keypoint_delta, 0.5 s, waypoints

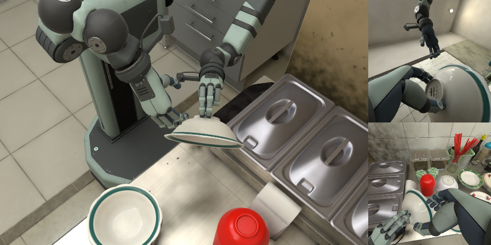R -5 519 419, 50 74 46, 18 43 -88, 49, tips 13 8 104, 17 70 105, 3 70 105, -11 71 103. L 53 637 470, -6 41 -91, 4 91 41, 52, tips 12 -7 105, 20 -71 106, 5 -73 105, -8 -37 47. Camera 884, 1 82 58, 100 -1 0

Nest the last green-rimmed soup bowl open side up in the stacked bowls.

R504500503503495498500495508t500501500i500500500m500500500r500500500 L502529530497426460500444503t501472495i499512499m500514498r500500500
